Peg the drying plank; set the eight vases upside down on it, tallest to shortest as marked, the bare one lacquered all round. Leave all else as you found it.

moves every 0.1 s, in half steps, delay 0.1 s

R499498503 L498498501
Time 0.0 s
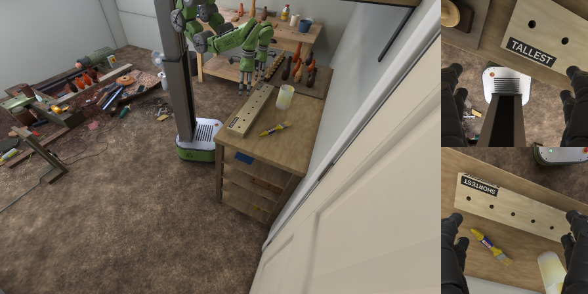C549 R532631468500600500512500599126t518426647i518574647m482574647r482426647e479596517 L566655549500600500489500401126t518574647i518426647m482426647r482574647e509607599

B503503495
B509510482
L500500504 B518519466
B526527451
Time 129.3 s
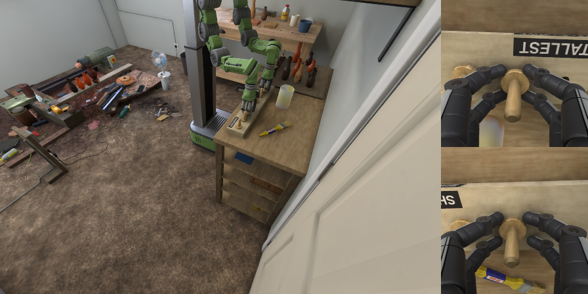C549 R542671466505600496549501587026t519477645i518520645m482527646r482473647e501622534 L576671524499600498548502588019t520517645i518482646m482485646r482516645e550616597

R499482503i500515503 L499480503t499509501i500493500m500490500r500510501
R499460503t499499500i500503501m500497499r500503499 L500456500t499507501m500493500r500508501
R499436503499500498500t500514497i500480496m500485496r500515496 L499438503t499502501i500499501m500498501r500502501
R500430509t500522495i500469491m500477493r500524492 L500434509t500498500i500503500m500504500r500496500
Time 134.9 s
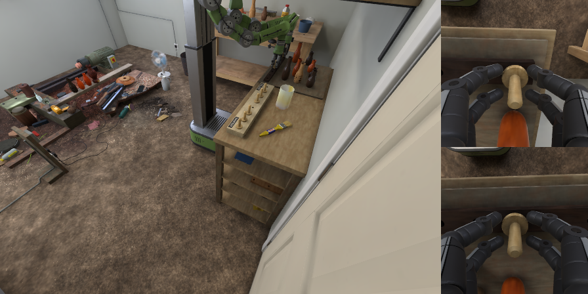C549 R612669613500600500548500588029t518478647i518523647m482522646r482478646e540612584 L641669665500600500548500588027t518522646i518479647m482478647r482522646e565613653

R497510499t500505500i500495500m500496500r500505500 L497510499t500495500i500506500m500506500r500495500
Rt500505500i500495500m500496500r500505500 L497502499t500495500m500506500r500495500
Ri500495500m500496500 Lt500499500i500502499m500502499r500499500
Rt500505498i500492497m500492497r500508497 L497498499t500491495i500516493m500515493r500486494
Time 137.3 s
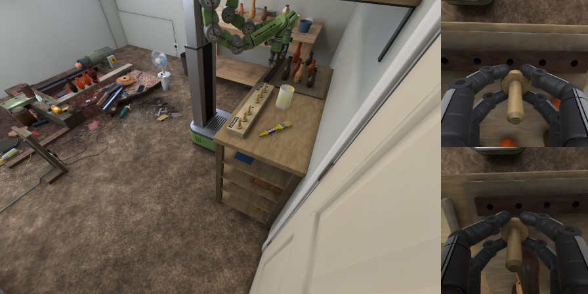C549 R597653581501600501548499588010t520488645i518514645m482515645r482485646e526617570 L628660638500600501548499588012t520514645i518486645m482486645r482516645e554614646

R452492403e477498479 L456504410t498481491i500530484m500530484r500470484e478502485
R451492404 L458502409t498480490i500531483m500531483r500468483
R451492404 L458500409
R452494403 L456502410
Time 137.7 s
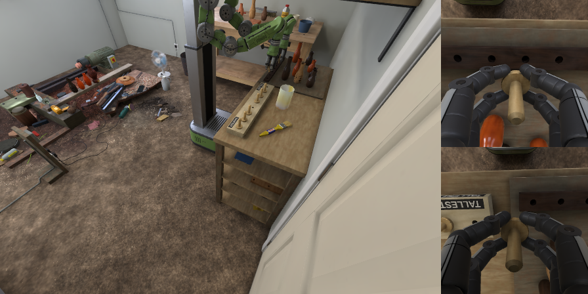C549 R586651560501600501548499588010t520488645i518514645m482515645r482485646e516617562 L619661618500600500549500587010t520513645i518487645m482486645r482516645e548615643

R452494403 L456500410
R452496406 L458498409
R452498406497500499500 L459498411
R451498404 L459498411498500501500
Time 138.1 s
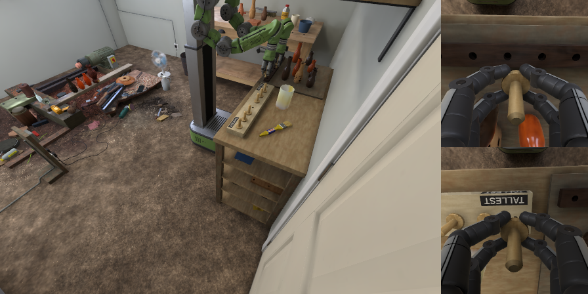C549 R576650540501600501548499588010t520488645i518514645m482515645r482485646e507615557 L610661597500600501549499587010t520513645i518487645m482486645r482516645e547617639

R452498406 L456498410
R450500407 L456496410
R448502408 L459494411
R445502410 L459494411
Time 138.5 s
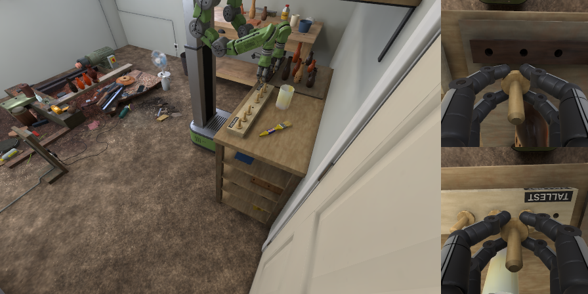C549 R566650519501600500548499588010t520488645i518514645m482515645r482485646e502615553 L601661577500600501549499587010t520513645i518487645m482486645r482516645e549617632

R446502411 L459492411498500501500
R450506411 L457490412
R456514410 L458490413
R468524410 L462492416
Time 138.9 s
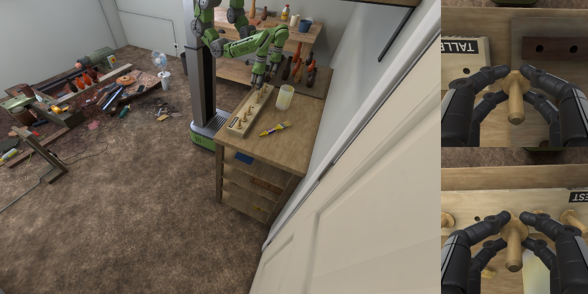C549 R555651499501600501548499588010t520488645i518514645m482515645r482485646e500614548 L592660557500600501549499587010t520513645i518487645m482486645r482516645e551616621

R480532415497502499500 L465496421
R490540432 L469506437
R495542455 L478514457498500501500
R497534479 L488518479
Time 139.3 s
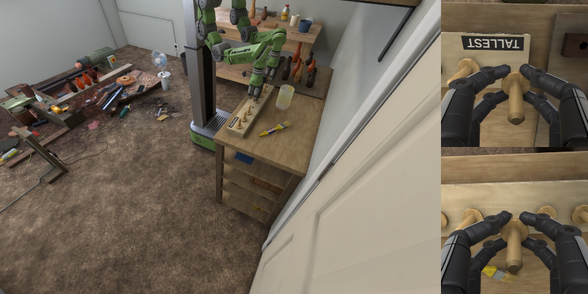C549 R551659481501600500549499587010t520488645i518514645m482515645r482485646e502617540 L584661541499600501549499587010t520513645i518487645m482486645r482516645e552614610

R500524496 L494518494
L498512501t498484492i500526486m500526486r500472486
R500500504 Lt498487494i500521490m500521490r500477490
R499500503 L499498503
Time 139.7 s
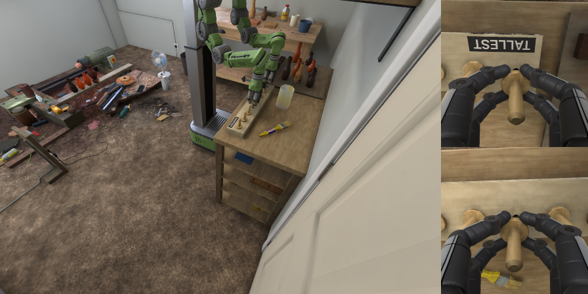C549 R551664479502600500549500587010t520488645i518514645m482515645r482485646e503620538 L584664539499600500549500587011t520514645i518487645m482486645r482516645e551615607

hold
hold
hold
R500496504 L501498506
